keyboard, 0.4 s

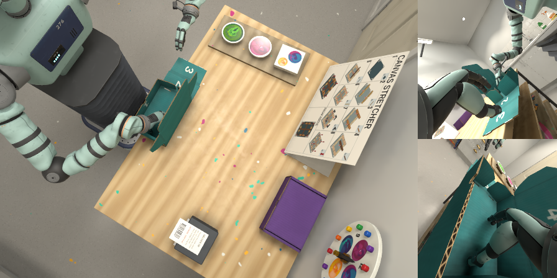R -183 1039 260, 10 99 -11, 79 -1 61, 81, tips 13 -8 103, 18 90 104, 3 90 105. L -106 982 563, -16 70 -70, 17 72 68, 42, tips 13 -12 104, 18 -66 105, 3 -67 105. Base. Camera 1902, 1 98 19, 100 -1 0

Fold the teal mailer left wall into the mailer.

R> x11 thumb 1 -1 -1 middle 1 1 0 L> d3 f78 w25 k17 q6 j3
